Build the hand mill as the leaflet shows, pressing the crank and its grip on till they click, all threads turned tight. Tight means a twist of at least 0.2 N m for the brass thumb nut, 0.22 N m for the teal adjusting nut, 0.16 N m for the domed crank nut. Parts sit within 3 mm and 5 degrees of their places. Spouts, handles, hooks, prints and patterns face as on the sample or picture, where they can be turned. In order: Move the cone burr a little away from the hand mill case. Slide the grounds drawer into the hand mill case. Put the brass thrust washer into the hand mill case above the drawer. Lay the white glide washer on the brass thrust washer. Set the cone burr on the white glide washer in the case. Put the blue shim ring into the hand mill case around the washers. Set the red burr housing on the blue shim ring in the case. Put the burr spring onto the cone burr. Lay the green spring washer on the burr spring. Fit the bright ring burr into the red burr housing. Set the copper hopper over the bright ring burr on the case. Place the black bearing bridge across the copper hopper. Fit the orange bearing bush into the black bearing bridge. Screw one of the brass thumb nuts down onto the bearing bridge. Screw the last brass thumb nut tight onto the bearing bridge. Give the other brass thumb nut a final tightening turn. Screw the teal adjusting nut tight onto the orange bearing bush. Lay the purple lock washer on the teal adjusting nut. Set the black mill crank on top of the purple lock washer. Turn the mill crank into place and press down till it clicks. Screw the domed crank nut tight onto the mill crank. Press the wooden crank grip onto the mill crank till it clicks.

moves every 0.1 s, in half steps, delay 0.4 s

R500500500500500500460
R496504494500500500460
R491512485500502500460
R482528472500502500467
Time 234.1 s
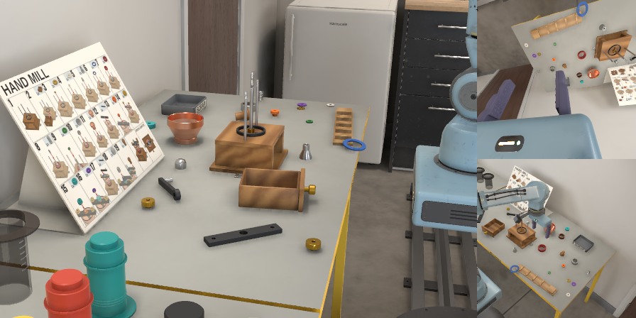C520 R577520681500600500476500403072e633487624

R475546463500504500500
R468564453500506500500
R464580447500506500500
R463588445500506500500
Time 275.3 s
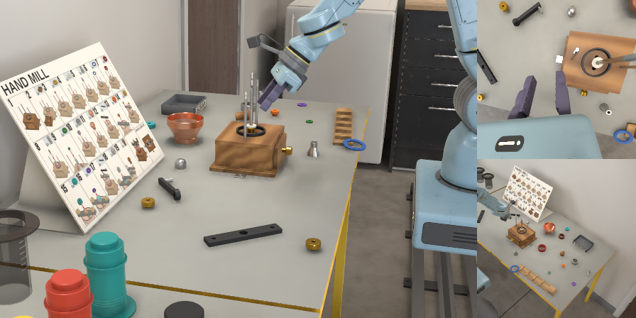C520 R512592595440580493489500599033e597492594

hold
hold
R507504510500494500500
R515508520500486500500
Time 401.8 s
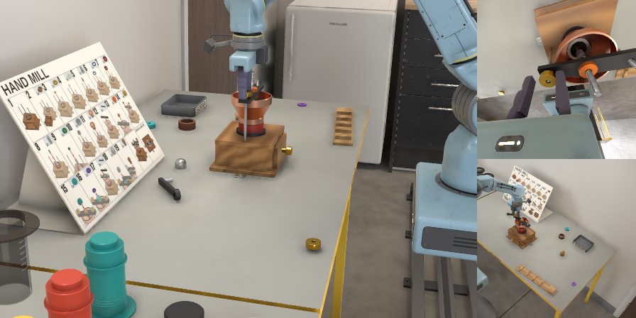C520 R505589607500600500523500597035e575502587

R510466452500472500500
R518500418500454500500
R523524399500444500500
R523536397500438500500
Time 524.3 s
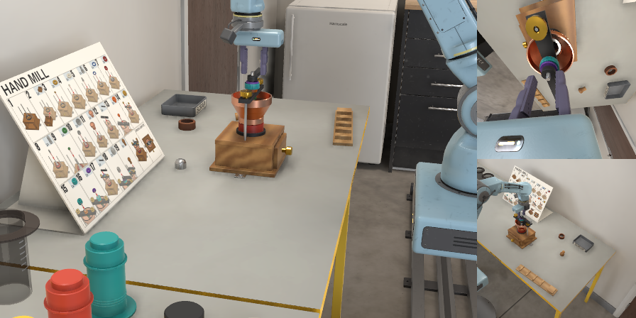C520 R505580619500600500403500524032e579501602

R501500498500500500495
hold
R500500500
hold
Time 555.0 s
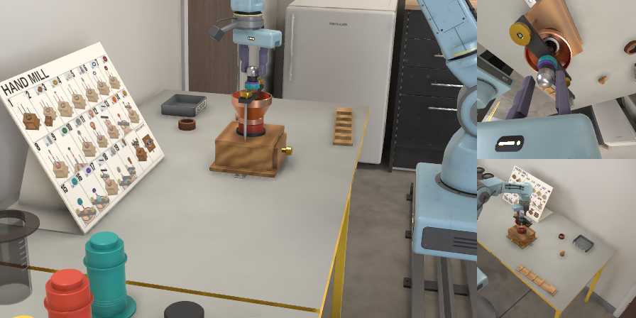C520 R505580621500600500413500549036e579501604

R506500485500388500500
R510500487500388500500
R513500490500390500500e514498523
R514500493500390500500
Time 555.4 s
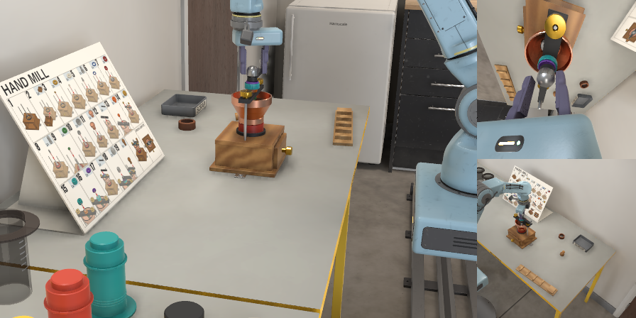C520 R504580617500600500405500468036e580501607

R514500497500390500500
R515498500500390500500
R514500502498394499500
R514500504498394499500
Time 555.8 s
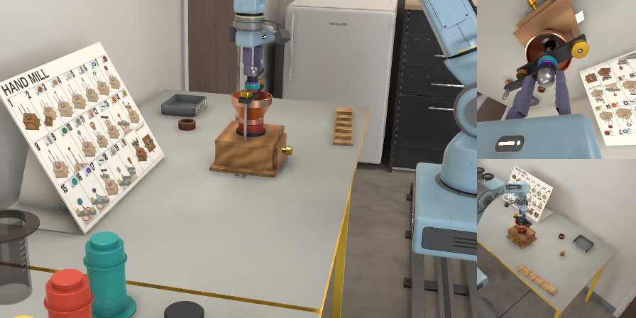C520 R506580615500600500460500408036e582501611

R512500507500394500500
R510500511499396502500
R510500513499394502500e512506533
R507500514500394500500
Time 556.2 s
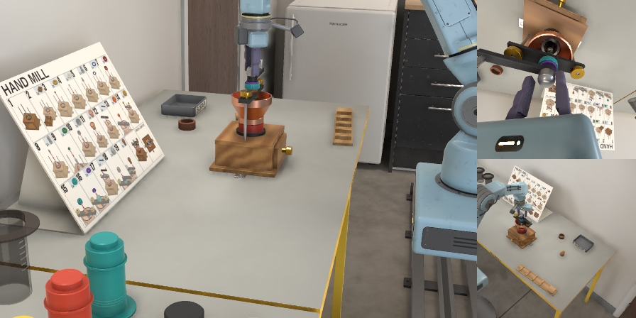C520 R509580615500600500539500408036e585500615

R503500514500396500500
R498500510500406500500
R492500508500422500483
R492500503500450500500
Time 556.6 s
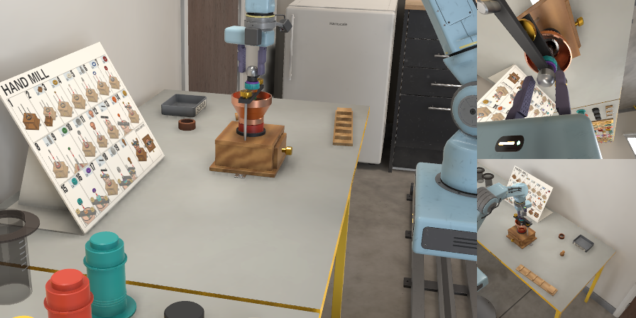C520 R512580617500600500593500464036e588501621

R497502501498480499500
R499500502
hold
hold
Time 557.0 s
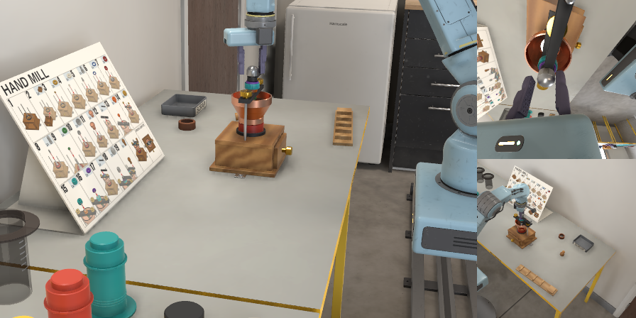C520 R511580619500600500595500532036e588503626

hold
R499500502500500500490
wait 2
R499500502500502500500
R500500500502520501500
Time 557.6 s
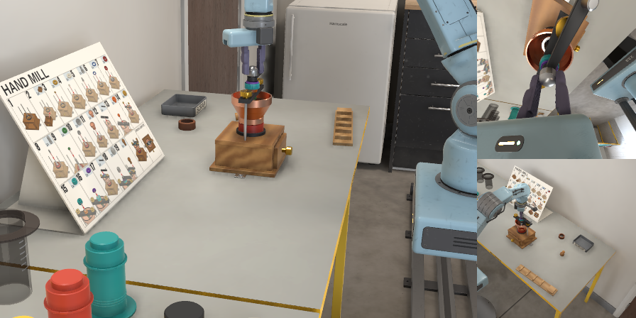C520 R511580619500600500592500540024e588504627

R502500496502548501500
R501500494500576500500
R499500493500596500500
R497500492500604500500e495492476
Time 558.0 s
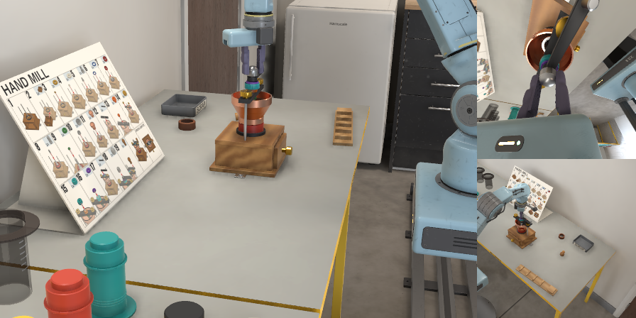C520 R511580619501600500592500540023e588504627

R496500494500606500500
R493500495501608498500
R493500497501608498500
R492500499503608499500
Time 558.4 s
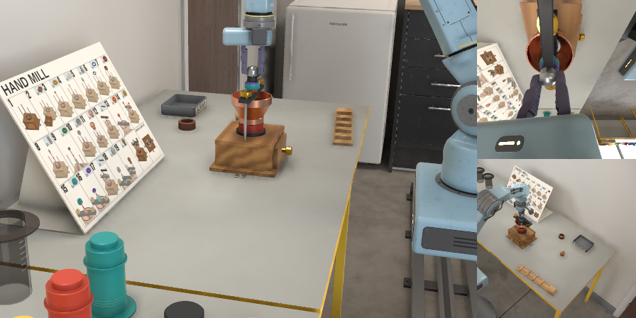C520 R511580617500600500600500491023e587502623

R491500500501606498500
R491502500501606498500
R492502503501606498500e489502484
R491502505501608498500
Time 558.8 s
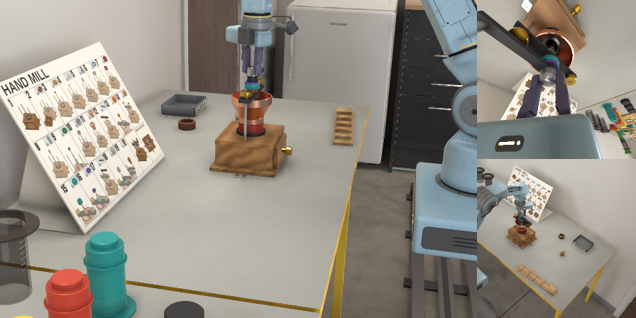C520 R509580616500600499563500422023e586501617

R492502508501612498500
R494502508501612498500
R495502511501612498500
R497502512501610498500
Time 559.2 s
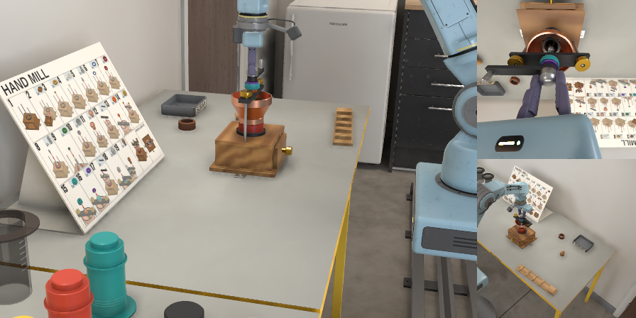C520 R507580615500600500490500401023e584501612

R500502511501612498500
R501502512501610498500
R504502511501610498500e496500489
R504502511500612500500
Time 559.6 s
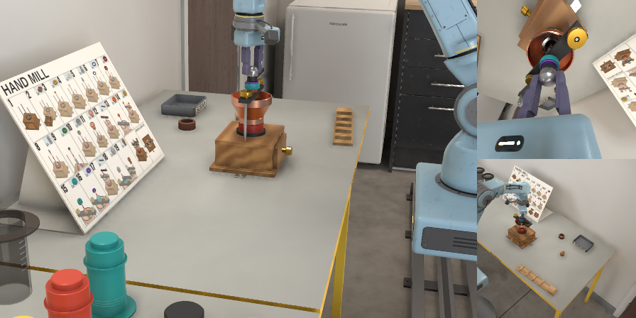C520 R505580617499600500420499440023e581501608

R507502510500612500500
R508502508500610500500
R508502506500610500500
R509502504500612500500
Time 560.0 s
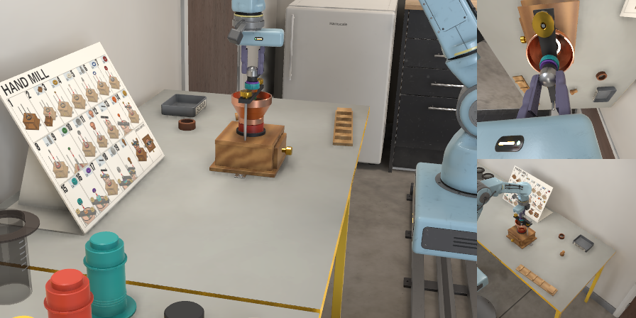C520 R505580619500600500402499519023e580501604

R510502502500612500500
R509502500500606500500
R507500499500588500500
R505500498500566500500
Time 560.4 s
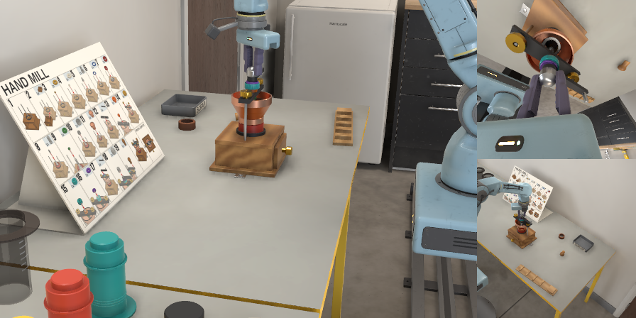C520 R507580621500600500448500586023e580500600

R501500498500534500500
R500500500500510500500
hold
hold
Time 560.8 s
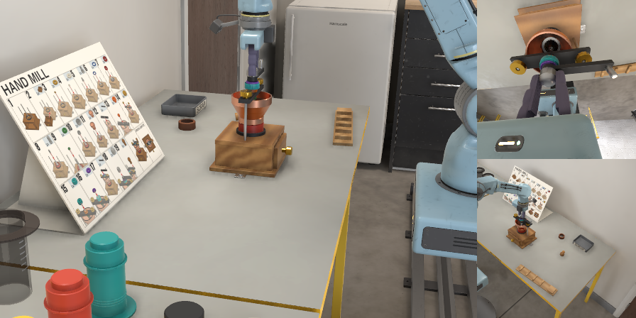C520 R509580621500600500522500598023e580500595

R497500501500498500512
hold
R498502499500500500500
hold
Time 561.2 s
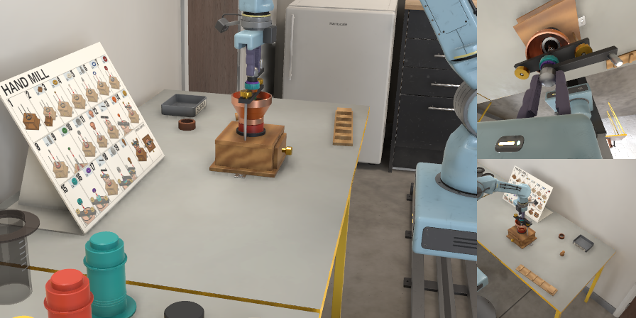C520 R509580621500600500537500593023e580499594

R500500500500492500500
R500500504500466500500
R497500507500438500500e503500523
R490500507500414500500
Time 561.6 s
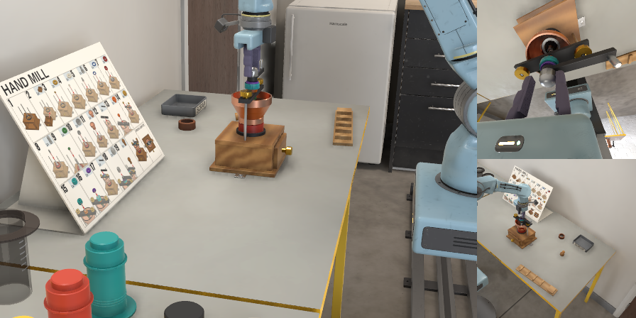C520 R509580621500600500536500593036e580500594

R486500503498400499500
R486500498498392499500
R487500494500388500500
R489500491500388500500
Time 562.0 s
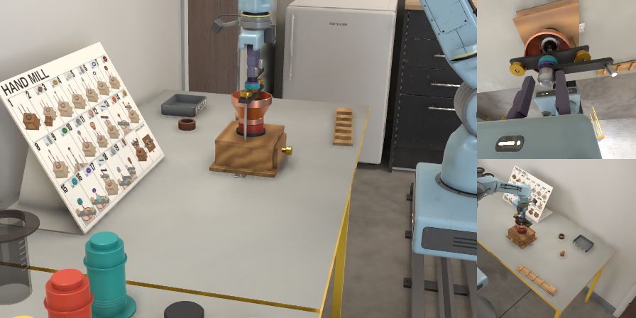C520 R509581622500600500513500599036e580500596

R490500489500390500500
R492500488500388500500
R496500485500388500500
R498500484500386500500
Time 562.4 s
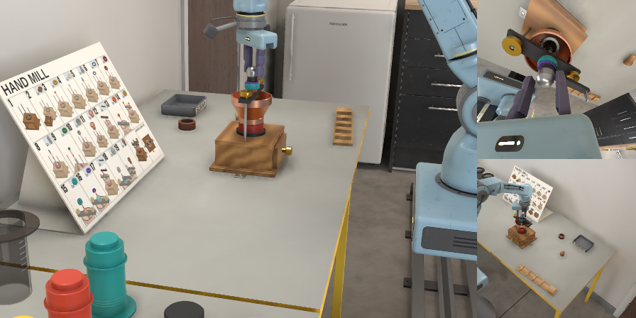C520 R506580621500600500438500579036e579501601

R502500486500388500500e506502522
R504500486500388500500e509502524
R507500488500388500500e508500521
R510500487500388500500
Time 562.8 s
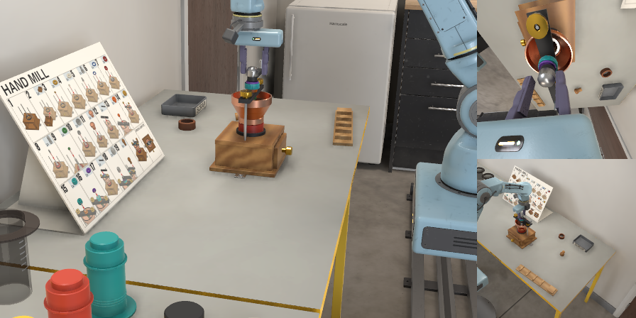C520 R504580619500600500400500507036e579501605

R513500490500388500500
R513500495500392500500
R514500497500392500500
R513500499500392500500
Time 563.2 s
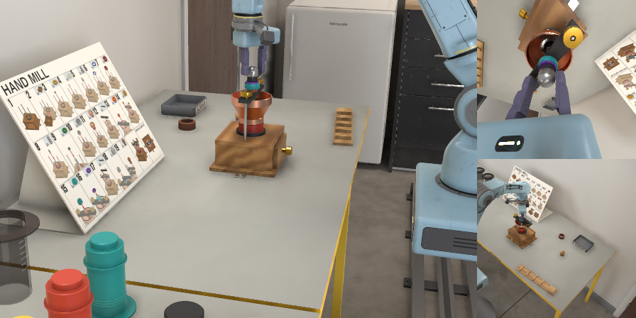C520 R505580616500600500428500430036e581501609

R514500502500392500500
R513500506500394500500
R512500507500396500500e513504530
R506500511500406500500
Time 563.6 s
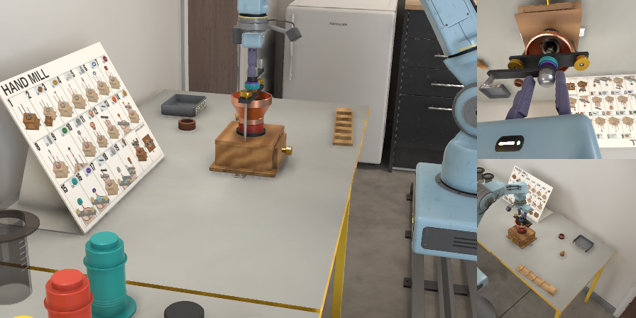C520 R508580614500600500502500400036e584500613

R501500513500422500483
R497500507500452500500
hold
hold
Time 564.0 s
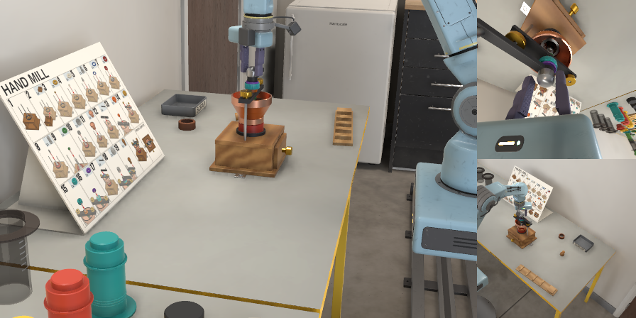C520 R511580615500600500573500432036e587501618

hold
hold
hold
R500500500500500500490
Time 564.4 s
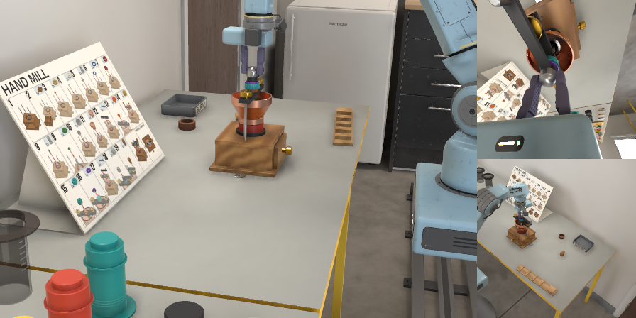C520 R511580617500600500593500464024e587502621

hold
hold
R500500500500502500500
R498500499500522500500
R497500497500548500500
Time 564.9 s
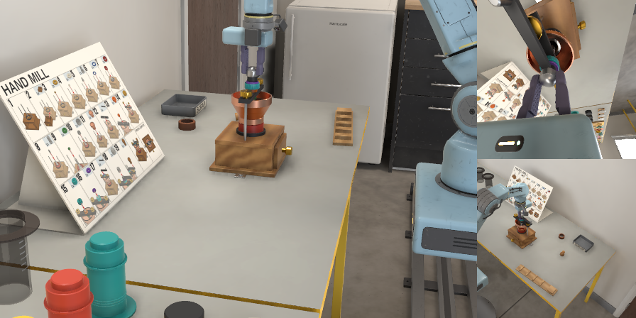C520 R511580617500600500593500463024e587502621

R495500496500576500500
R492500494500596500500
R491500496500606500500
R490500498500608500500
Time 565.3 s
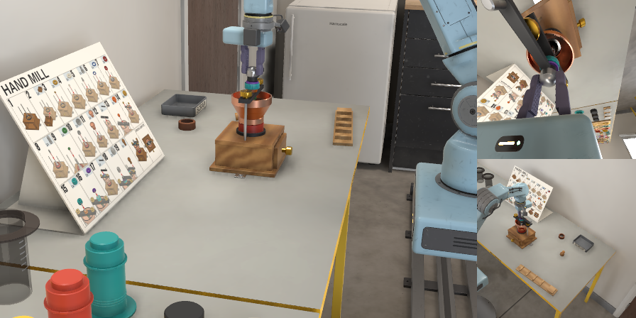C520 R510580617500600500588500453023e587502621

R489500500500608500500
R490500502500608500500
R491500505500608500500e489502486
R490500507500608500500e490502489
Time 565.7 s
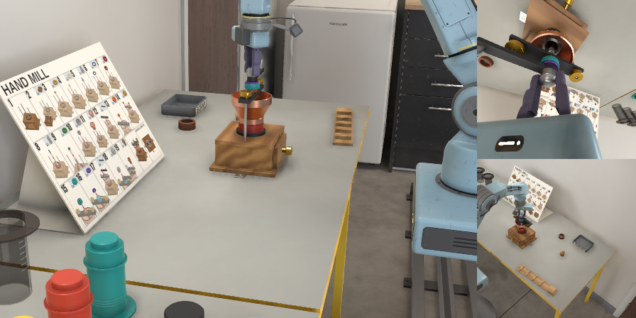C520 R509580615500600500536500407023e585501616

R493500510501608498500
R495500511501608498500
R497500512500608500500
R499500513500608500500
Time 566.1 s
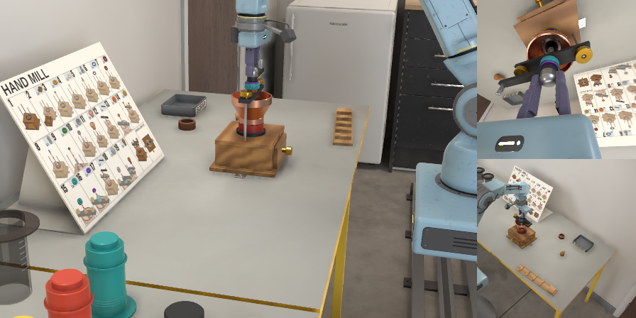C520 R507580616500600500457500410023e583501611

R501500512501606498500
R503500512501606498500
R506500511500594500500
R507500510501576498500
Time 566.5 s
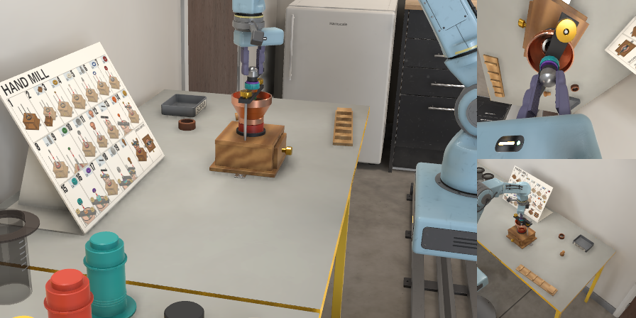C520 R505580617500600500405499470023e581501607

R506500507501566498500e500498496
R507500505500562500500
R507500505500560500500
R507500503501558498500
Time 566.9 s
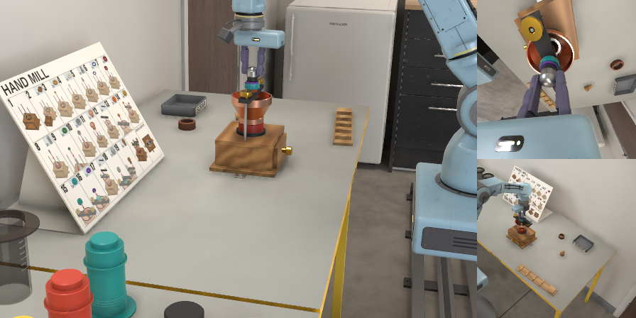C520 R505581619500600500409500541023e580501603

R507500503500560500500
R508500501500562500500
R508500501500562500500
R507500499498560499500
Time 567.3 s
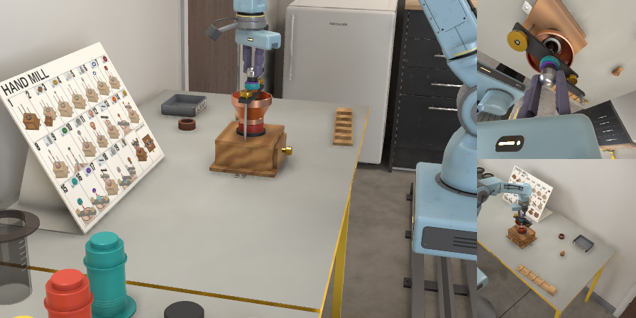C520 R506581621500600500436500577023e580500602

R507500499498542499500
R503500497500518500500
hold
hold
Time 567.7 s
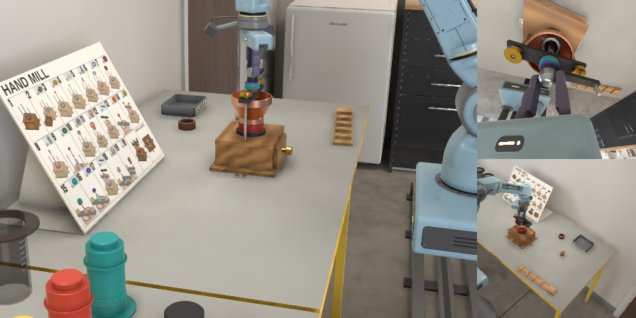C520 R508581621500600500475500597025e580500599

R501500498500516500500
R503500497500534500500
R505500498500540500500
R505500498500538500500
